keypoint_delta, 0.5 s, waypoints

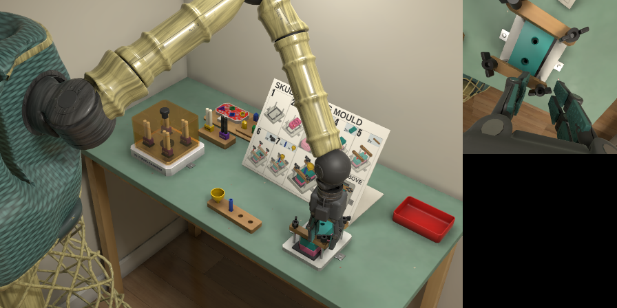R 243 1128 1133, 1 100 1, 88 0 -48, 46. Base. Camera 1230, 0 60 80, 100 0 0

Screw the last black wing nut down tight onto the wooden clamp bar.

R501500501501500433497499566 B500500500
